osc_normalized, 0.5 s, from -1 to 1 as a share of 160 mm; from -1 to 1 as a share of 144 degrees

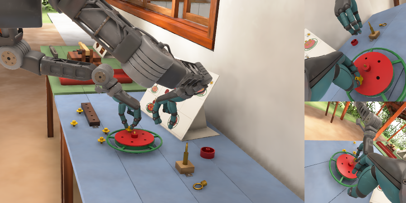R 473 -188 136, 0 3 -100, -26 96 3, 40, tips 15 19 125, 24 74 125, 7 74 125, -10 40 66. L 432 -19 69, 3 -3 -100, -76 64 -4, 5, tips 14 -36 124, 23 -58 125, 6 -55 125, -11 -43 56. Base. Camera -281 -1199 640, 54 78 -32, 83 -55 6

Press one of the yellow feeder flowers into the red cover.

[0.000, 0.000, 0.000, 0.000, 0.000, 0.000, 0.17, 0.000, 0.000, 0.000, 0.000, 0.000, 0.000, 0.000, 0.000, 0.000, 0.000, 0.000, 0.000, -0.008, 0.000, -0.070, 0.000, 0.000, 0.000, 1.00, 0.000, 0.000, 0.000, 0.000, 0.000, 0.000, 0.000, 0.000, 0.000, 0.000, 0.000, 0.000, 0.000, 0.000, 0.000]
